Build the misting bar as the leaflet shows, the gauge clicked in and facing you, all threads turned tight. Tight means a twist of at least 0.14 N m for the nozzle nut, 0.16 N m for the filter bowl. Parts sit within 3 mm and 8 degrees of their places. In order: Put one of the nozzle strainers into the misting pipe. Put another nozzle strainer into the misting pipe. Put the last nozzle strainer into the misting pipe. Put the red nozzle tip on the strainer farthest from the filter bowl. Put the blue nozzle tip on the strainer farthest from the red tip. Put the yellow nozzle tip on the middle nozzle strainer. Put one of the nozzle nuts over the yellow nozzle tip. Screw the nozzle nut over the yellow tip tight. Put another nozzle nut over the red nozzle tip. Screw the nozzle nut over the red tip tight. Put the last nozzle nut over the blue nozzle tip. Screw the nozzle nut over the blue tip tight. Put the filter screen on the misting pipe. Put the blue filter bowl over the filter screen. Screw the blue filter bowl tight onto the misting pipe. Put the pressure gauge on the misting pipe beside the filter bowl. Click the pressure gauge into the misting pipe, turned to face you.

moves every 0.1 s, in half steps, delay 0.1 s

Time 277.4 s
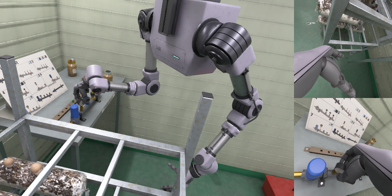C529 R426640476500600499422500563030t515523624i522568626m505568625r489540566l473538559e520610488 L553697408432544559522436574096t515512623i526395624m505394625r484394622l460398603e620586417

Rt500505500i499494500m500495500
Rt500505500i499494500m500495500
Rt500505500i499494500m500495500
Rt500505500i500499500m500494500
Rt500505500m500500499
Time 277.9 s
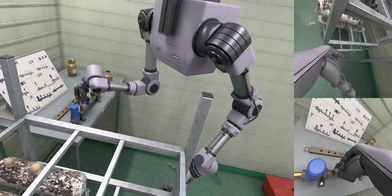C529 R426640476500600500422500563017t515530625i522561626m505561626r489540566l473538559e520610488 L553697408432544559522436574096t515512623i526395624m505394625r484394622l460398603e620586417

Rt501511497i499492497m500494497
Rt503529488i498481493m500485492r500500497l500500498
Rt506544475i498472488m500476487
R500500500500498500500t507547471i498471486m500475486r500500497l500500497
R502500501500490500500t507547470i498470485m500474485r500500497
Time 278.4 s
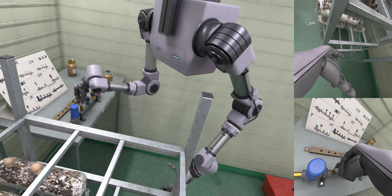C529 R426640476500600499422500563012t515533624i522560626m505560625r489540563l473538558e520610488 L553697408432544559522436574096t515512623i526395624m505394625r484394622l460398603e620586417

R502500501500480500500l500500498
R502500501500466500500t508546471r500500497l500500498
R502500501500458500500r500500497l500500498
R502500501500454500500
R503500499500454500500t509546471r500501497l500501498
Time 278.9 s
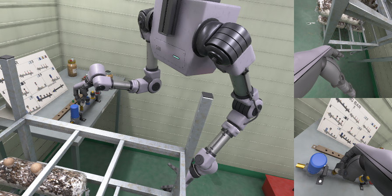C529 R426640476500600500409500541011t514534624i522560626m505560625r489540559l473538554e523609494 L553697408432544559522436574096t515512623i526395624m505394625r484394622l460398603e620586417

R503500499500462500500
R502500501500472500500
Rr500501499l500501498
R502500501501494498500
hold
